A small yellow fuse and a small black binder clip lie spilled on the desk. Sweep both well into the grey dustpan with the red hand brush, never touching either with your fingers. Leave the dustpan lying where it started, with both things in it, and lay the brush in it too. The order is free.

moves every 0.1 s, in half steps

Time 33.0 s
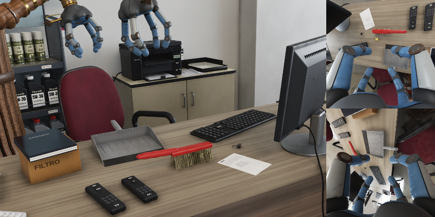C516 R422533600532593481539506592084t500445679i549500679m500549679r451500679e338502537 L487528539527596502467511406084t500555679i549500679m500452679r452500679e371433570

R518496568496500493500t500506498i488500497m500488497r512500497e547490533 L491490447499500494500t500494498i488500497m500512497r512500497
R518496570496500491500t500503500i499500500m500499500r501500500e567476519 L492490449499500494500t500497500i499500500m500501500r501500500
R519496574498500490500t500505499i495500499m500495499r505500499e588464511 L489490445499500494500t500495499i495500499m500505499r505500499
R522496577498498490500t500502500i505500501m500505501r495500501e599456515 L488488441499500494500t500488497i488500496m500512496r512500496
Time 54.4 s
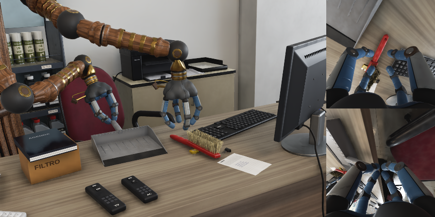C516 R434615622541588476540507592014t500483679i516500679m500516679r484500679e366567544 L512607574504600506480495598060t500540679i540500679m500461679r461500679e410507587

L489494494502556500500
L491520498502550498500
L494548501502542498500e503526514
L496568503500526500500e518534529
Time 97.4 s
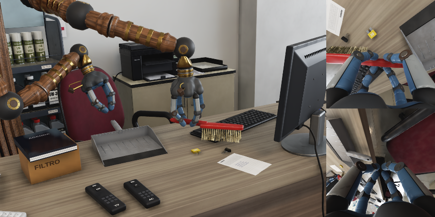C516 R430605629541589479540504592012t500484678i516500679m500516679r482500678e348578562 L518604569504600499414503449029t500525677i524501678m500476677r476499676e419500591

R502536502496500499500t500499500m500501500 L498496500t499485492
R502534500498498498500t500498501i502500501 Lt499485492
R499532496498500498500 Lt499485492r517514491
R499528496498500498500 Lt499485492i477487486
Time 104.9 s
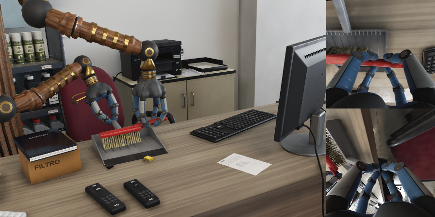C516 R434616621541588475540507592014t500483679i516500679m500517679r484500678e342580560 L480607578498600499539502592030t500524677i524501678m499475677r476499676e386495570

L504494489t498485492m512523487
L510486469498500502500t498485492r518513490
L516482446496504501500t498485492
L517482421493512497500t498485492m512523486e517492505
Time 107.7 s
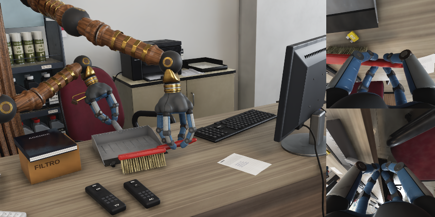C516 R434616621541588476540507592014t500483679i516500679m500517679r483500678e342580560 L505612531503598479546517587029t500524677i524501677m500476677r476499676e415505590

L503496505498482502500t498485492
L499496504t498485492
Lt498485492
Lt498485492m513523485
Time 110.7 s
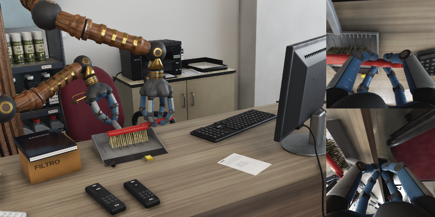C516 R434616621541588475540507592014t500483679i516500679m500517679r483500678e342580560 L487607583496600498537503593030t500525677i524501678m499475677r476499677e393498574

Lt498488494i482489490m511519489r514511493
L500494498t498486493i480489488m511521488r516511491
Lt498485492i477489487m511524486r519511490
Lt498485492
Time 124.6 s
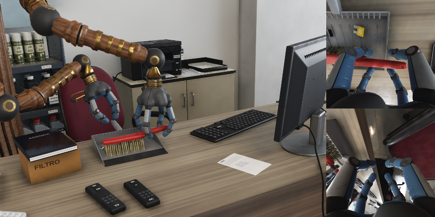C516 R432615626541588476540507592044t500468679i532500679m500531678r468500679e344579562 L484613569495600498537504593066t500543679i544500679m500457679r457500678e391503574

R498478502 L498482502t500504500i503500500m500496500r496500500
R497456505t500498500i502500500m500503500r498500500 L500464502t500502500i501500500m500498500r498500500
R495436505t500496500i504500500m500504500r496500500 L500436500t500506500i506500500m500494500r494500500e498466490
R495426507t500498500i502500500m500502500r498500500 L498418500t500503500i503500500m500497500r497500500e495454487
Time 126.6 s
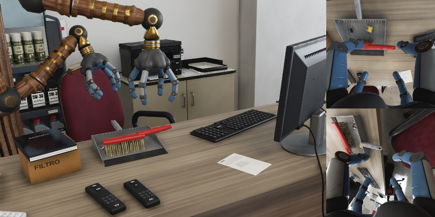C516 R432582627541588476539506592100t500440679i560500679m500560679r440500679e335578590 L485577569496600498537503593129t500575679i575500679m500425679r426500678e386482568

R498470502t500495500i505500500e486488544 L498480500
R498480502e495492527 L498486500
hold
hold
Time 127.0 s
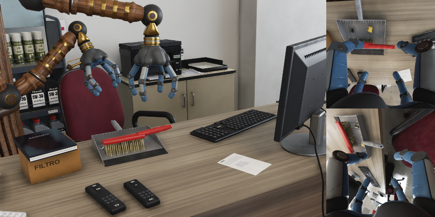C516 R432578627541588476539506592110t500436679i564500679m500565679r436500679e333577596 L485574569496600498537503593129t500575679i575500679m500425679r426500678e385481568

R498500500
hold
hold
hold
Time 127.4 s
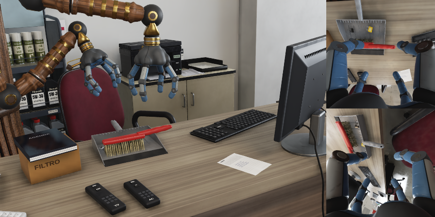C516 R432578627542588476539507592110t500435679i564500679m500565679r436500679e333577596 L485574569496600498537503593129t500575679i575500679m500425679r426500678e385481568

hold
hold
hold
hold
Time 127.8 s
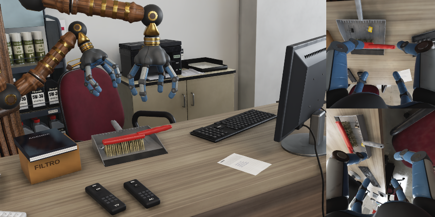C516 R432578627542588476539507592110t500435679i564500679m500565679r436500679e333577596 L485574569496600498537503593129t500575679i575500679m500425679r426500678e385481568

hold
hold
hold
hold
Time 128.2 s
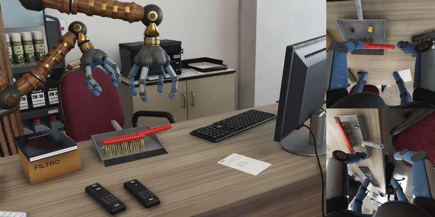C516 R432578627542588476539507592110t500435679i564500679m500565679r436500679e333577596 L485574569496600498537503593129t500575679i575500679m500425679r426500678e386481568

done
